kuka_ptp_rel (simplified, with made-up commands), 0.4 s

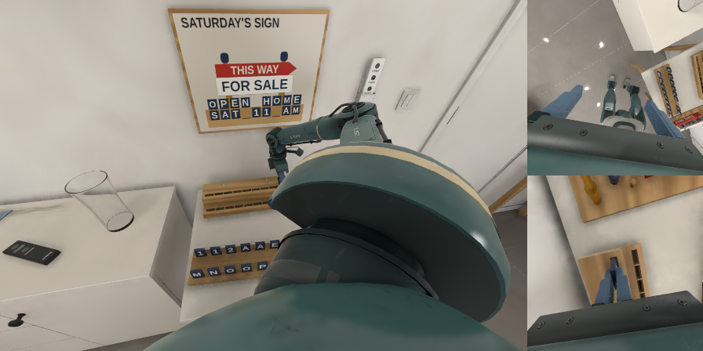R joints 71 83 -101 73 -91 67 -50, 330 -632 119, -13 -10 -99, -66 75 0, 7. L joints 145 37 -113 98 -46 98 -124, 383 163 541, 0 0 -100, 0 -100 0, 110. Torso joints 472. Base. Head -58 40. Camera 74 -72 649, 41 -65 -64, -85 -53 0

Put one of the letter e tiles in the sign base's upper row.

R: PTP_REL {A1 -0.80, A2 -0.48, A3 -0.35, A4 -0.20, A5 -0.12, A6 -1.35, A7 0.19}
R: GRIP(0.0)
